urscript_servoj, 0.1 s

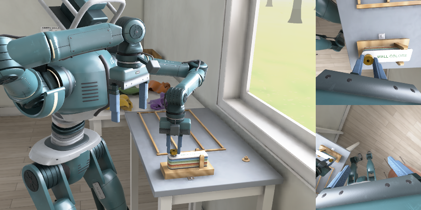R joints 130 46 -100 109 -58 98 -116, 377 -179 359, 0 0 -100, 0 -100 0, 110. L joints 80 47 -93 128 -102 86 -161, 338 148 97, 0 -1 -100, 88 47 0, 27. Torso joints 414. Base. Camera 876 -859 668, -49 81 -33, 85 53 3
servoj([2.2623, 0.7946, -1.7527, 1.9110, -1.0130, 1.7120, -2.0294]) # right
rq_move(0) # right
servoj([1.3957, 0.8201, -1.6217, 2.2275, -1.7739, 1.4947, -2.8031]) # left
rq_move(192) # left
set_torso([0.414])
set_base([0.000, 0.000, 0.0000])

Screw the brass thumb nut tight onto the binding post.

servoj([1.3991, 0.8174, -1.6224, 2.2285, -1.7760, 1.5026, -2.7991]) # left
rq_move(158) # left
set_base([0.000, 0.000, -0.0001])
